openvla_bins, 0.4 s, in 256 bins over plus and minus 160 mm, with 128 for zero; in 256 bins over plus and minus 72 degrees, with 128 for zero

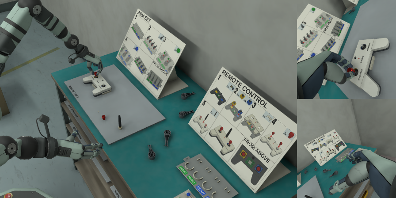R -199 132 1114, 42 -23 88, 85 43 -29, 81, tips 13 -10 103, 18 89 104, 3 90 105, -11 90 102. L -267 -133 1719, -1 75 66, -100 2 -4, 8, tips 13 -28 104, 20 -49 105, 6 -50 104, -8 -34 53. Base. Camera 1099, 0 -75 -66

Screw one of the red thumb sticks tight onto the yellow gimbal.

128 128 128 128 128 128 255 128 128 128 128 128 128 128 128 128 128 128 128 128 128 128 128 143 141 0 128 126 127 128 129 128 128 129 127 128 128 126 128 128 128
